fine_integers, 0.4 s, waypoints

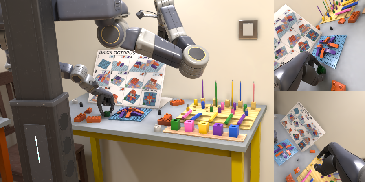R 398 -319 312, 0 0 -100, 99 17 0, 9, tips 15 30 124, 15 64 126, 6 43 74, -10 40 66, -22 40 59. L 401 -23 23, 0 0 -100, -77 64 0, 14, tips 15 -27 124, 15 -68 125, 6 -44 65, -9 -41 57, -21 -40 53. Base. Camera -1179 -675 600, 92 29 -27, 28 -96 -7
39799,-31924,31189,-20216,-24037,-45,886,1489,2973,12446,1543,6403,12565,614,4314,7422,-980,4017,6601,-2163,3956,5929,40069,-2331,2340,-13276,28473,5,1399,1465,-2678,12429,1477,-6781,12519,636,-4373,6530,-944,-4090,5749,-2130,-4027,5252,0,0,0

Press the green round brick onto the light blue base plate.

39802,-31933,31187,-20216,-24037,-49,827,1479,2911,12404,1523,6337,12557,608,4323,7441,-980,4016,6609,-2143,3960,5937,40189,-2333,4885,-13277,28464,10,0,1602,-4472,11931,1711,-5089,12026,636,-4473,6330,-1044,-4190,5649,-2118,-4087,5122,-2,-8,-3
